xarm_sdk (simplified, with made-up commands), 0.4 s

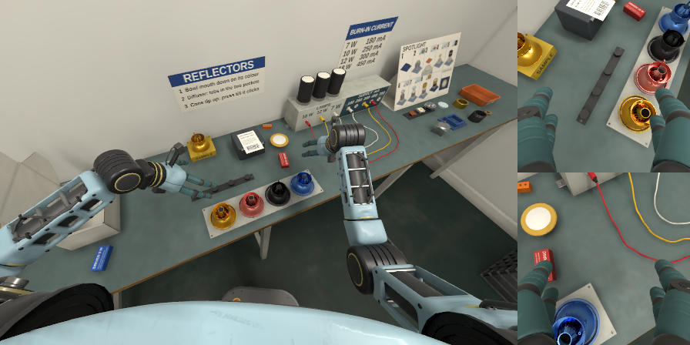R 615 -199 921, 53 -1 -85, -2 -100 0, 112, tips 19 -66 131, 19 66 131, -19 66 131, -19 -66 131. L 433 219 970, 48 -34 -81, -58 -81 -1, 112, tips 19 66 131, 19 -66 131, -19 -66 131, -19 66 131. Base. Camera 125 6 1456, 58 4 -82, 7 -100 0
right.set_servo_cartesian([615.3, -198.6, 921.1, 179.9, -32.2, -1.2])
right.set_gripper_position(850)
right.move_thumb(18.6, -65.8, 130.8)
right.move_index(18.6, 65.9, 130.9)
right.move_middle(-18.6, 65.9, 131.0)
right.move_ring(-18.6, -65.5, 131.2)
left.set_servo_cartesian([432.8, 218.7, 969.9, -179.6, -36.2, -35.9])
left.set_gripper_position(850)
left.move_thumb(18.6, 66.1, 131.0)
left.move_index(18.6, -66.2, 131.2)
left.move_middle(-18.6, -66.0, 131.4)
left.move_ring(-18.6, 66.2, 131.2)
base.move(0.0, 0.0, 0.0)

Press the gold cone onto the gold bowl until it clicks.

right.set_servo_cartesian([615.4, -198.4, 921.1, 179.8, -32.2, -1.2])
right.move_thumb(18.6, -65.8, 130.6)
right.move_index(18.6, 65.8, 131.0)
right.move_middle(-18.6, 65.8, 131.4)
right.move_ring(-18.6, -66.4, 131.6)
left.set_servo_cartesian([434.1, 253.3, 965.6, -179.5, -38.0, -31.4])
left.move_thumb(18.6, 66.3, 130.9)
left.move_index(18.6, -66.1, 131.2)
left.move_middle(-18.6, -66.0, 131.6)
left.move_ring(-18.6, 66.1, 131.3)
base.move(0.0, -0.1, 0.0)
